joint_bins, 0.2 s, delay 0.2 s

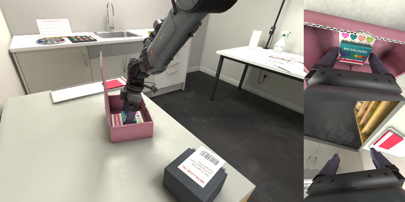R joints -24 41 -47 114 27 -49 37, 249 -211 135, 46 0 -89, 1 100 0, 94. L joints -35 31 -37 98 23 -47 64, 132 264 31, 21 14 -97, -56 83 0, 92. Torso joints 733. Base. Camera -140 766 441, 27 -82 -51, -94 -33 4

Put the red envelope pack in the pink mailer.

132 118 133 125 119 116 137 255 119 149 130 161 115 115 124 250 128 128 128 128
